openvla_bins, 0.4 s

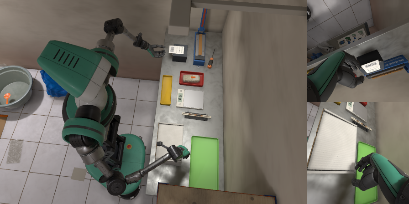R 145 332 1571, -4 70 71, 57 -57 60, 28, tips 15 26 125, 21 68 125, 4 69 125, -12 69 122, -27 71 109. L 77 -402 2024, 99 -8 6, 0 -60 -80, 24, tips 15 -27 125, 21 -66 125, 4 -67 125, -13 -67 121, -28 -69 110. Base. Camera 1687, 0 -49 -87

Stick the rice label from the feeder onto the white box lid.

133 130 127 128 124 122 73 128 128 128 128 128 128 128 128 128 128 128 128 128 128 128 114 108 146 146 107 141 65 128 128 128 128 128 128 128 128 128 128 128 128 128 128 128 128 128 128
